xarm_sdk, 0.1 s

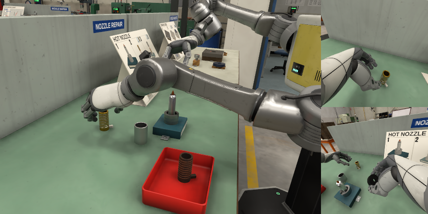R 607 -91 170, 23 61 -76, 94 -35 0, 32, tips 15 26 134, 25 73 135, 7 74 135, -11 68 131. L 852 105 92, 5 -67 -74, -100 -9 1, 48, tips 13 -19 134, 25 -83 136, 6 -83 135, -11 -83 131. Camera 811 763 374, -17 -91 -38, -99 16 4
right.set_servo_cartesian([607.3, -90.5, 169.8, 180.0, -40.4, 69.7])
right.set_gripper_position(259)
right.move_thumb(14.6, 26.1, 134.0)
right.move_index(24.7, 73.4, 135.5)
right.move_middle(6.9, 74.3, 135.4)
right.move_ring(-11.2, 68.0, 131.4)
left.set_servo_cartesian([852.3, 105.4, 92.2, 179.6, -42.1, -84.7])
left.set_gripper_position(394)
left.move_thumb(13.3, -18.6, 134.1)
left.move_index(24.6, -82.8, 135.7)
left.move_middle(6.4, -83.0, 135.2)
left.move_ring(-11.2, -82.9, 131.4)

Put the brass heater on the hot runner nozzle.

right.set_servo_cartesian([607.1, -90.4, 170.3, 179.9, -40.5, 69.7])
right.set_gripper_position(139)
right.move_thumb(19.5, 50.1, 127.0)
right.move_index(23.5, 57.7, 130.8)
right.move_middle(6.6, 67.1, 133.1)
right.move_ring(-11.2, 68.7, 131.4)
left.set_servo_cartesian([859.7, 97.7, 91.0, 180.1, -42.1, -86.7])
left.set_gripper_position(398)
left.move_thumb(13.5, -18.3, 133.9)
left.move_ring(-11.1, -82.9, 131.3)
